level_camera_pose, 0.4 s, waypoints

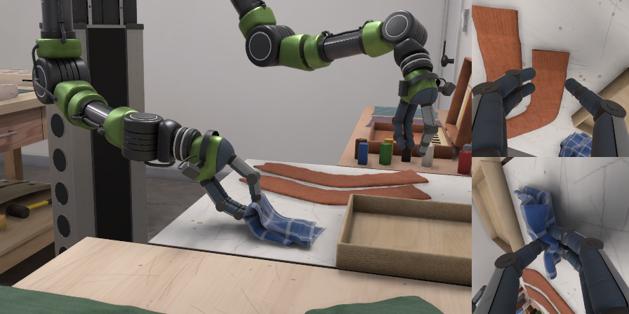R 33 305 907, 67 71 -22, -68 70 23, 0, tips 0 -7 146, 12 5 147, -12 6 147. L 369 233 1113, 0 100 0, 25 0 -97, 39, tips 0 29 146, 12 -28 147, -12 -28 147. Base. Camera 1160, 0 23 97, 100 -1 0
R508576477567571478432570523000t500500500i500500500m500500500 L592558528500600500525500403039t500500500i500500500m500500500 B500500500

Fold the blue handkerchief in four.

R505578478567571477433571522000t500518491i500485493m500486493 L592558528500600500525500403040
